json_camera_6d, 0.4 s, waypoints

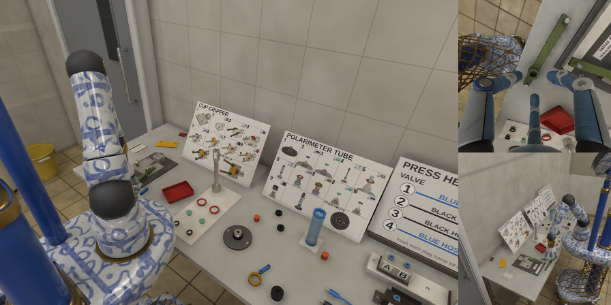R -420 160 1114, -2 83 56, 66 -41 62, 47, tips 0 -32 147, 27 16 146, -27 16 147. Base. Camera 1631, 2 -82 -57
{"arm": {"position": [-0.420, 0.160, 1.114], "rotation": [-0.747, -0.385, 0.542, 0.664, -0.411, 0.624], "gripper": 0.047, "thumb": [0.000, -0.032, 0.147], "index": [0.027, 0.016, 0.146], "middle": [-0.027, 0.016, 0.147]}, "base": [0.000, 0.000, 0.000]}

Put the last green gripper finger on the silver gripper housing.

{"arm": {"position": [-0.420, 0.194, 1.138], "rotation": [-0.765, -0.373, 0.526, 0.644, -0.421, 0.638], "gripper": 0.048, "thumb": [0.000, -0.030, 0.147], "index": [0.027, 0.016, 0.146], "middle": [-0.026, 0.015, 0.147]}, "base": [0.000, 0.000, 0.000]}
